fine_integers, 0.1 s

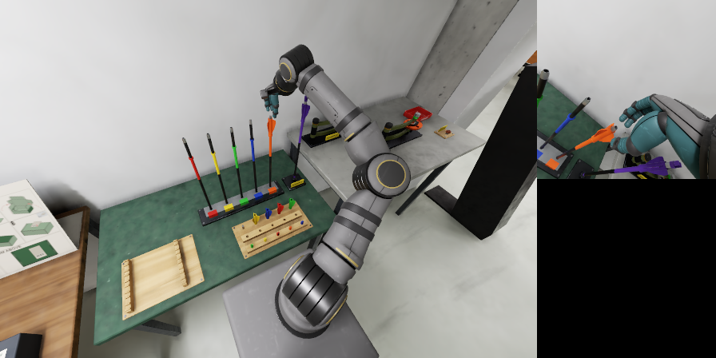R 554 -148 457, 5 -1 -100, 100 -8 5, 28, tips 13 19 105, 20 60 105, 5 60 106. Base. Camera 10 125 824, 59 -28 -76, -43 -90 0
55368,-14788,45667,22813,20956,470,2780,1259,1944,10473,2019,5989,10548,550,5978,10564,0,0,0

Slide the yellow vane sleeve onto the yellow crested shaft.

49388,-14558,45594,22719,21151,293,2785,1276,1928,10475,2018,5932,10476,554,5997,10570,5,0,0
